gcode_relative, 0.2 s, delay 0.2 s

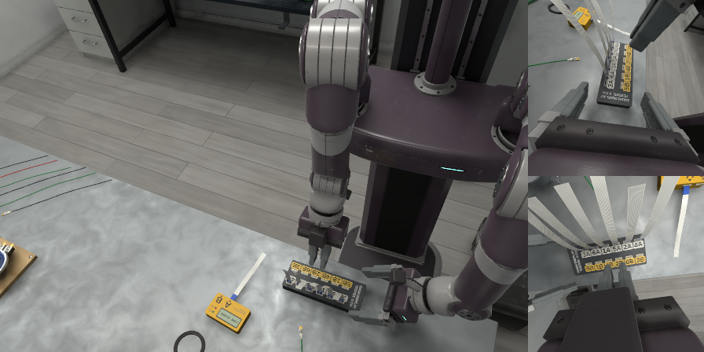R 347 -144 884, 28 -1 -96, -2 -100 0, 14. L 375 -36 849, -1 -80 -60, -100 2 0, 94. Base. Camera 757 -14 1685, -56 -32 -76, -39 92 -10

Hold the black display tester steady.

T1 G91 G1 X1.5 Y-7.4 Z-5.7
T2 G91 G1 X-0.8 Y-5.6 Z-2.3 A-0.5 B0.1 C0.0 S94.0
